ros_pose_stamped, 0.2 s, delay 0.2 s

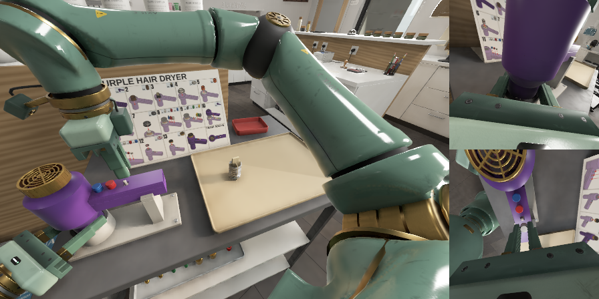R 491 -56 183, -1 0 -100, 93 -36 -1, 15. L 532 43 66, 40 -91 -8, -92 -40 0, 53. Base. Head -42 39. Camera 192 -56 409, 58 -52 -62, -67 -75 0
right_pose: {position: {x: 0.4909, y: -0.0564, z: 0.1834}, orientation: {x: -0.824, y: -0.566, z: 0.006, w: 0.002}}
right_gripper: {position: 0.0148}
left_pose: {position: {x: 0.5318, y: 0.0433, z: 0.0662}, orientation: {x: 0.616, y: -0.403, z: 0.567, w: 0.370}}
left_gripper: {position: 0.0530}
base: {forward: 0.0000, left: 0.0000, turn_left: 0.000}
head: {pan: -0.730, tilt: 0.675}

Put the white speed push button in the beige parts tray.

right_pose: {position: {x: 0.4859, y: -0.1420, z: 0.1685}, orientation: {x: -0.825, y: -0.566, z: 0.005, w: 0.002}}
right_gripper: {position: 0.0078}
left_pose: {position: {x: 0.5313, y: 0.0433, z: 0.0645}, orientation: {x: 0.616, y: -0.406, z: 0.564, w: 0.371}}
left_gripper: {position: 0.0438}
base: {forward: 0.0001, left: -0.0001, turn_left: 0.001}
head: {pan: -0.727, tilt: 0.675}
